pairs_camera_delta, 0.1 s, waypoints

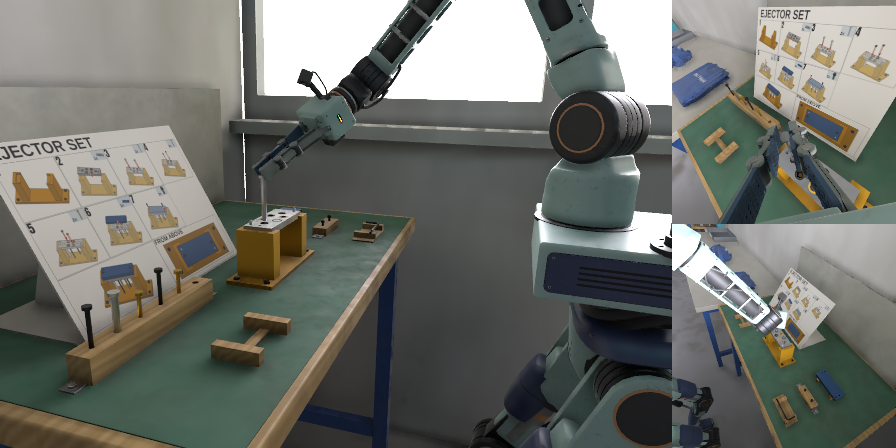R -124 -103 908, -69 66 -30, -57 -23 79, 15. Base. Camera 346, 2 -96 -26

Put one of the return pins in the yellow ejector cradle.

position x=+0 y=+7 z=+1 rotation rx=+0.1 ry=-1.2 rz=-0.1 grip=-15 | base forward=+0 left=+0 turn_left=+0.0
